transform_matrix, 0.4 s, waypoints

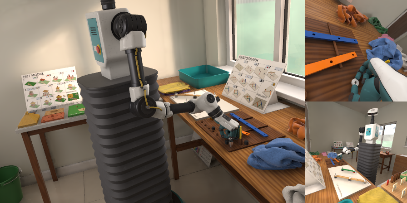R 344 -380 7, 0 0 -100, 51 -86 0, 6, tips 18 31 107, 19 61 108, 6 43 69, -10 41 61, -21 40 56. Base. Camera -439 -1194 634, 42 85 -34, 87 -48 -12
matrix: 0.860 0.510 0.001 0.344 0.510 -0.860 -0.001 -0.380 0.001 0.002 -1.000 0.007; gripper: 0.006; thumb: 0.018 0.031 0.107; index: 0.019 0.061 0.108; middle: 0.006 0.043 0.069; ring: -0.010 0.041 0.061; little: -0.021 0.040 0.056
base: 0.000 0.000 0.000

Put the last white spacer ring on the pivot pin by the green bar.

matrix: 0.818 0.575 -0.001 0.355 0.575 -0.818 0.006 -0.374 0.002 -0.006 -1.000 0.079; gripper: 0.003; thumb: 0.017 0.032 0.106; index: 0.019 0.057 0.107; middle: 0.006 0.043 0.070; ring: -0.010 0.041 0.062
